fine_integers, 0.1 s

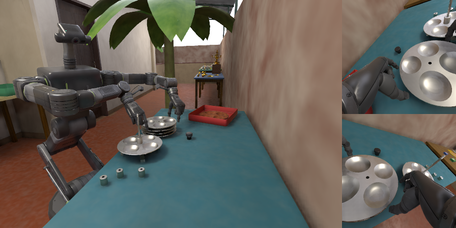R 479 125 65, 6 20 -98, 95 -30 0, 53, tips 15 0 124, 15 93 126, 6 43 74, -10 40 66, -21 39 59. L 541 323 65, -6 -19 -98, -95 31 0, 54, tips 15 1 125, 15 -93 126, 6 -44 74, -10 -40 66, -22 -40 59. Base. Camera 1155 -502 407, -58 76 -30, 80 60 -3
47910,12513,6519,-24275,-17786,-2534,5307,1479,35,12435,1511,9341,12552,633,4342,7381,-1002,4000,6586,-2126,3904,5935,54113,32276,6453,17471,-24003,1777,5399,1468,51,12460,1521,-9336,12553,649,-4361,7408,-999,-4033,6577,-2170,-3959,5929,0,0,0

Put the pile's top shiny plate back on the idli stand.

48103,13315,6339,-24268,-17791,-2545,5088,1478,297,12435,1509,9101,12551,635,4341,7323,-1007,4045,6505,-2092,3917,5906,53798,31472,6297,17472,-24001,1774,5198,1468,-198,12460,1521,-9096,12553,600,-4361,7335,-1000,-3981,6528,-2150,-3960,5933,4,1,1
